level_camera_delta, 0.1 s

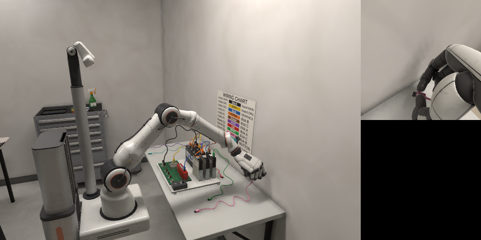R 430 710 1146, 24 96 14, 76 -10 -64, 0, tips 21 49 157, 27 77 158, 9 64 89, -14 62 79, -31 60 72. Base. Camera 814, 0 29 96, 100 1 0

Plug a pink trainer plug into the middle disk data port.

R507540498511512507500t508523488i502481488m500500500r500499501l500501499 B500500500
